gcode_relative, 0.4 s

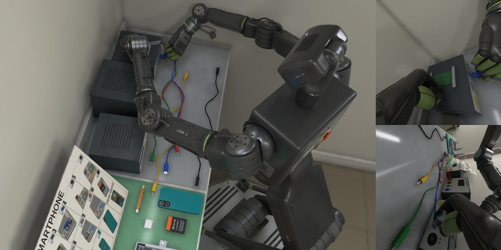R 636 -78 47, 51 42 -75, -61 79 3, 0, tips 15 40 122, 16 65 125, 7 45 63, -10 43 56, -22 42 51. L 681 45 94, 6 -5 -100, -89 45 -8, 0, tips 15 -45 122, 18 -53 124, 7 -45 63, -10 -43 56, -22 -42 51. Base. Camera -184 754 1345, 33 -43 -84, -70 -71 8

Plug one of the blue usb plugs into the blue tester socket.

T1 G91 G1 X4.8 Y0.0 Z-0.4 A-0.1 B-0.3 C-1.9 S0.0
T2 G91 G1 X-0.5 Y-0.2 Z0.4
T2 M100 (thumb) 0.0 3.7 1.6
T2 M100 (index) -0.6 -3.2 1.6
